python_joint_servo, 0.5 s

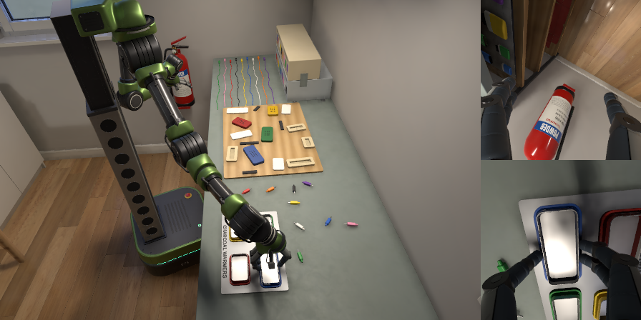R joints 79 43 49 33 -73 116, 261 -862 892, -4 0 -100, -94 34 3, 53, tips 0 -36 145, 12 35 147, -12 34 147. L joints 33 -23 128 -28 -111 -35, 282 427 865, 33 35 -88, -94 6 -33, 126, tips 0 75 145, 12 -74 147, -12 -74 147. Torso joints 651. Base. Camera 21 -1331 1813, 25 70 -67, 92 -38 -6
right.servo_j([1.376, 0.752, 0.855, 0.581, -1.268, 2.029])
right.gripper.move(0.053)
right.move_thumb(0.000, -0.036, 0.145)
right.move_index(0.012, 0.035, 0.147)
right.move_middle(-0.012, 0.034, 0.147)
left.servo_j([0.580, -0.396, 2.229, -0.494, -1.930, -0.609])
left.gripper.move(0.126)
left.move_thumb(0.000, 0.075, 0.145)
left.move_index(0.012, -0.074, 0.147)
left.move_middle(-0.012, -0.074, 0.147)
torso.move(0.651)
base.move(0.000, 0.000, 0.000)

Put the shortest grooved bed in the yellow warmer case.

right.servo_j([1.365, 0.743, 0.925, 0.568, -1.316, 2.009])
right.gripper.move(0.064)
right.move_thumb(0.000, -0.041, 0.145)
right.move_index(0.012, 0.041, 0.147)
right.move_middle(-0.012, 0.040, 0.147)
